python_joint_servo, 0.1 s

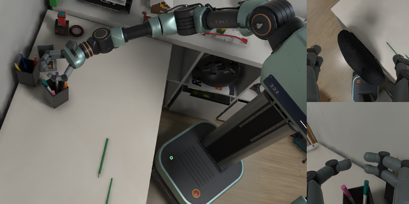R joints 5 42 61 150 -20 -15, 626 -574 218, 99 0 -17, -2 -99 -10, 19, tips 0 -19 130, 12 18 131, -12 17 130. L joints 48 3 88 9 -115 93, 654 237 395, 35 -9 -93, -2 -100 9, 126, tips 0 75 145, 12 -74 147, -12 -74 147. Torso joints 787. Camera 836 -48 1266, -41 -21 -89, -79 57 23
right.servo_j([0.089, 0.735, 1.067, 2.625, -0.351, -0.259])
right.gripper.move(0.019)
right.move_thumb(0.000, -0.019, 0.130)
right.move_index(0.012, 0.018, 0.131)
right.move_middle(-0.012, 0.017, 0.130)
left.servo_j([0.833, 0.060, 1.537, 0.156, -2.003, 1.624])
left.gripper.move(0.126)
left.move_thumb(0.000, 0.075, 0.145)
left.move_index(0.012, -0.074, 0.147)
left.move_middle(-0.012, -0.074, 0.147)
torso.move(0.787)

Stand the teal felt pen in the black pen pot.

right.servo_j([0.061, 0.768, 1.132, 2.606, -0.312, -0.198])
right.move_index(0.012, 0.017, 0.130)
right.move_middle(-0.012, 0.018, 0.130)
left.servo_j([0.833, 0.059, 1.536, 0.155, -2.002, 1.624])
